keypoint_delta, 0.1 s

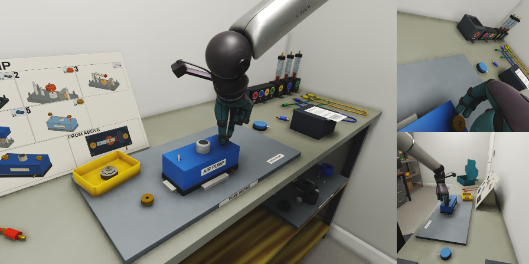R 78 271 534, 0 100 0, 34 0 94, 28, tips 13 24 124, 23 66 125, 6 67 125, -10 42 57, -22 41 52. Camera 369, 2 45 90, 100 -5 0

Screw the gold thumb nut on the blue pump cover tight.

R500500499518499501482500497t502506500i500496500m500495500r500498509l501498508
